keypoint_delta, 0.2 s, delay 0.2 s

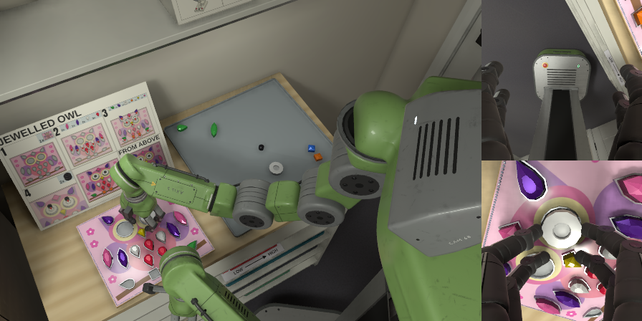R -215 1192 559, 0 100 0, 90 0 -44, 40, tips 18 -27 147, 18 28 147, -18 24 146, -18 -23 146. L -67 1089 287, 0 100 0, 11 0 99, 126, tips 18 74 147, 18 -74 147, -18 -74 147, -18 74 147. Base. Camera 1224, 4 84 54, 100 -5 0

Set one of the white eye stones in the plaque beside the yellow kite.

R500503500513500494486500507t500504499i500495499m500500500r500500500 B500500500
